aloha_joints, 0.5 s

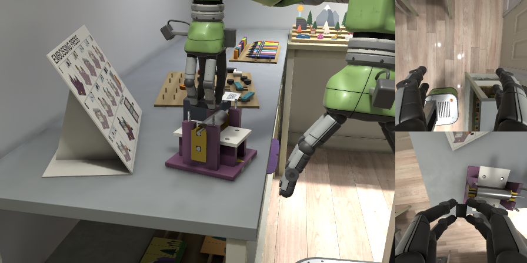R joints -53 57 23 26 131 133 -76, 457 297 976, 1 0 -100, -18 -98 -1, 17, tips 18 -16 146, 18 18 146, -18 17 147, -18 -19 148. L joints 69 -15 82 58 123 144 -130, 245 627 970, 8 23 -97, 100 -7 7, 126, tips 18 74 147, 18 -74 147, -18 -74 147, -18 74 147. Torso joints 679. Base. Camera 361 1112 1229, 13 -92 -36, -99 -14 0
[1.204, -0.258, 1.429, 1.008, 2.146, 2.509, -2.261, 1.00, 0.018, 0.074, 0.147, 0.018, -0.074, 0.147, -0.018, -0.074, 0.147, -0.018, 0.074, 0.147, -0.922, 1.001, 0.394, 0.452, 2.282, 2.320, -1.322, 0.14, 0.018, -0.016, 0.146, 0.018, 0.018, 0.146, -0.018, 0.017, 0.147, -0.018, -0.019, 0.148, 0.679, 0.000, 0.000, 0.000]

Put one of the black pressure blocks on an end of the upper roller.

[1.203, -0.257, 1.425, 1.013, 2.149, 2.505, -2.257, 1.00, 0.018, 0.074, 0.147, 0.018, -0.074, 0.147, -0.018, -0.074, 0.147, -0.018, 0.074, 0.147, -0.922, 1.002, 0.393, 0.451, 2.283, 2.319, -1.322, 0.02, 0.018, -0.013, 0.146, 0.018, 0.013, 0.145, -0.018, 0.017, 0.147, -0.018, -0.018, 0.148, 0.679, -0.005, 0.004, -0.080]
